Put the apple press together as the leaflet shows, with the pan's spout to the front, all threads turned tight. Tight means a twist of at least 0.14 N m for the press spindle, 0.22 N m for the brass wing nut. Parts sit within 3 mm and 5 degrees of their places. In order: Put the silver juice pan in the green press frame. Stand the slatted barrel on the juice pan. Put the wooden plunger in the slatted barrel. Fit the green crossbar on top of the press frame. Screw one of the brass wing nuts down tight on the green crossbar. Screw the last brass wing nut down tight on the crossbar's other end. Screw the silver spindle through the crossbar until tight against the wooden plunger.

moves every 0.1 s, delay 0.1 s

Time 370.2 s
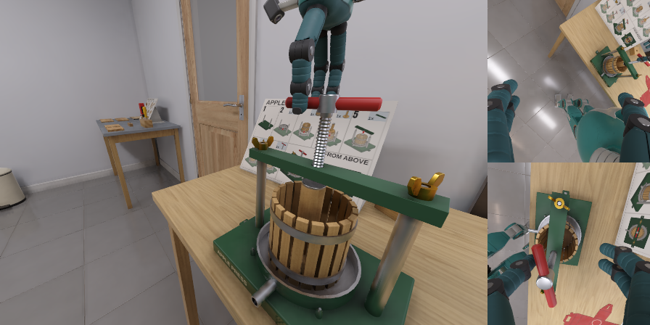C521 R526499315500600500560500580081t500449645i512548646m488548647e587439272 L401445269533588534594467495126t500575645i512426647m488426647e369437189 E504521

R527500514
R532500502500499500500t500502500
R528501488
R520501477500499500500t500503501e526494483
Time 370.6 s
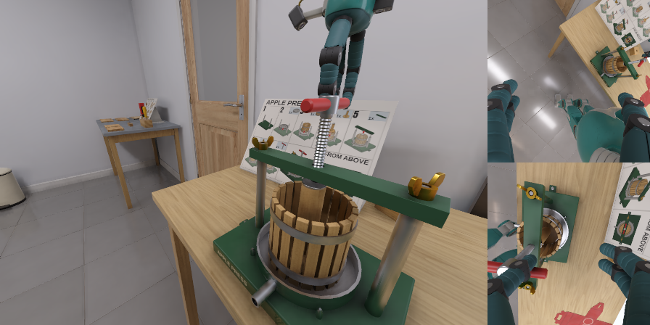C521 R538499318500600500559500581081t500450645i512548646m488548647e595441269 L401445269533588534594466495126t500575645i512426647m488426647e369437189 E504521

R507501471
R494501469500499500500
R481502476500498500500t500499500
R474500485
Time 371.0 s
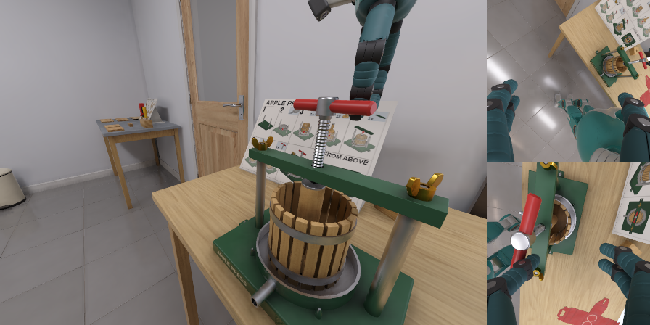C521 R537500306500600500557500582077t500453646i512548646m488548647e599439265 L401445269533588534594466495126t500575645i512426647m488426647e369437189 E504521

R476500494
R483500501t500498499
R488500504t500496499
R489500504500500501500
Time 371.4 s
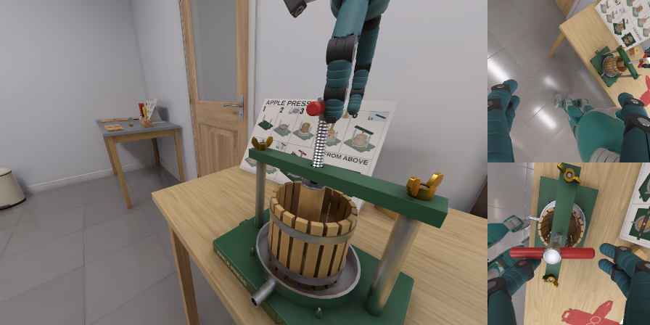C521 R530500305501600500557500582076t500454645i512548646m488548647e594438268 L401445269533588534594467495126t500575645i512426647m488426647e369437189 E504521

Rt500494500
R494499502
Rt500494500
R495499502500501500500
Rt500494500
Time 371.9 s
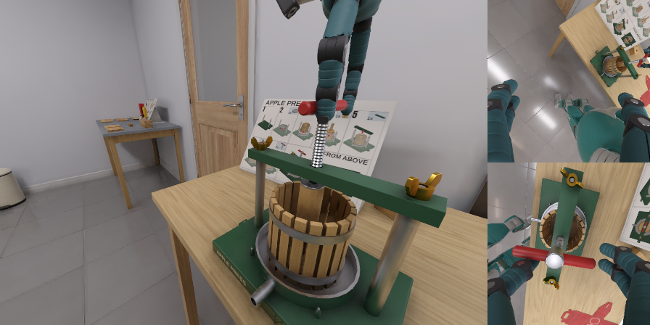C521 R529500305500600500556500583078t500452645i512548646m488548647e593439269 L401445269533588534594467495126t500575645i512426647m488426647e369437189 E504521

hold
R496499502501501501500
R495499503501497501500
R495498503500493501500
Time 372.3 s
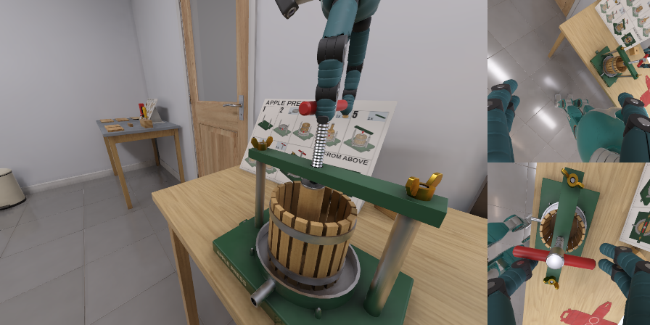C521 R529500305501600500554500584080t500450646i512548646m488548647e593439269 L401445269533588534594467495126t500575645i512426647m488426647e369437189 E504521

R495497502500490500500
R496497502500489500500t500498499
R498498502500488500500t500500499
R499498502500488500500e498498500
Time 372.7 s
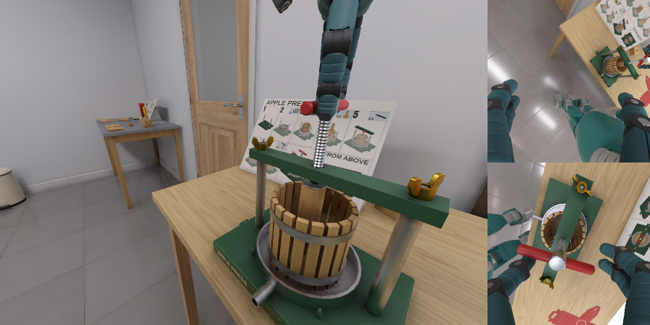C521 R527499306500600500540500592084t500447645i512548646m488548647e592439270 L401445269533588534594466495126t500575645i512426647m488426647e369437189 E504521

R499497501500488500500t500503500
R499492500500488500500t500503501
R502476498501492500500
R508461494502497500500
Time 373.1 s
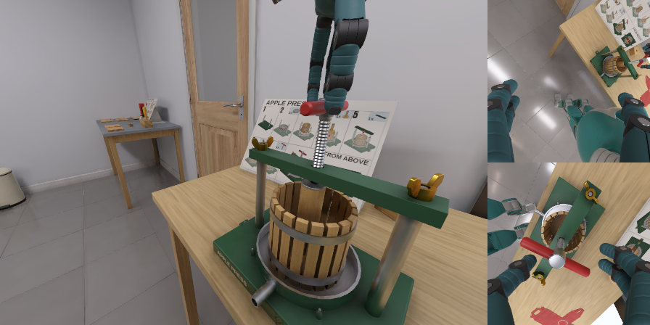C521 R527498306500600500524500597081t500449645i512548646m488548647e592439269 L401446269533588534594466495126t500575645i512426647m488426647e369437189 E504521

R523468481506500501500t500501500
R538484468511500501500
R545495463513500501500e553493453
R544500464512500501500
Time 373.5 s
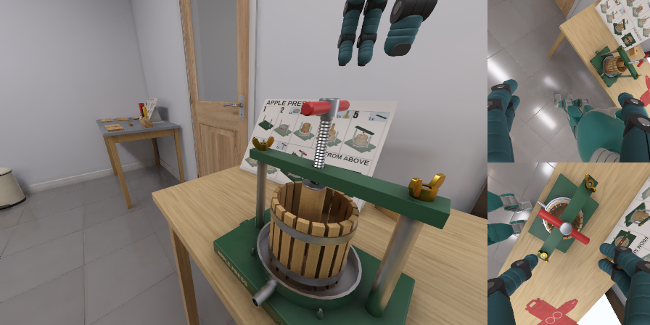C521 R539485297499599513521488597080t500451646i512548646m488548647e609432254 L401446269533588534594466495126t500575645i512426647m488426647e369437189 E504521

R533501472509500501500
R522501481506500501500
R510500491503500500500
hold
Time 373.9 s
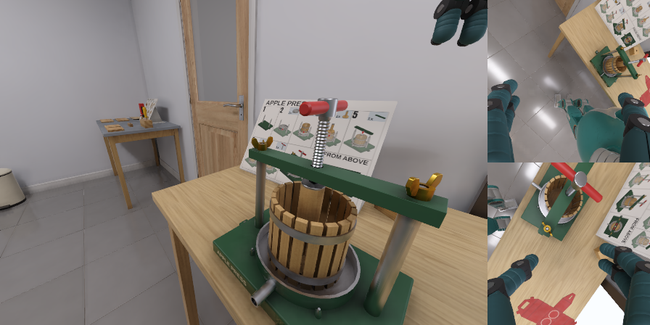C521 R551485287497597526522476595080t500451646i512548646m488548647e620433241 L401445269533588534594466495126t500575645i512426647m488426647e369437189 E504521

R500500500
hold
hold
hold
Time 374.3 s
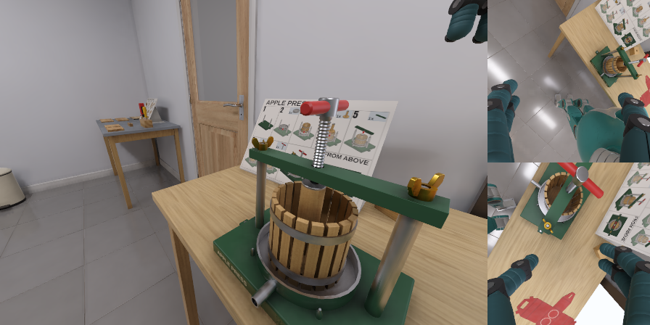C521 R552485286498597526522475594080t500451646i512548646m488548647e621433239 L401446269533588534594466495126t500575645i512426647m488426647e369437189 E504521

hold
hold
hold
hold
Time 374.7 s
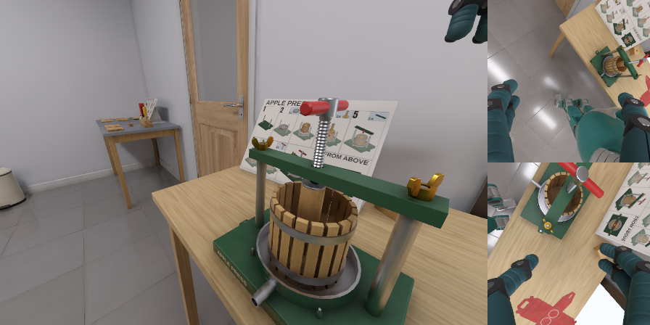C521 R552485286498597526522475594080t500451646i512548646m488548647e621433240 L401445269533588534594466495126t500575645i512426647m488426647e369437189 E504521

hold
hold
hold
hold
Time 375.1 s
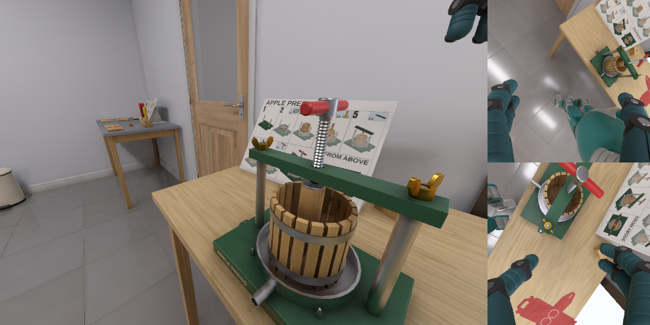C521 R552485286498597526522475594080t500451646i512548646m488548647e621433240 L401445269533588534594466495126t500575645i512426647m488426647e369437189 E504521

done
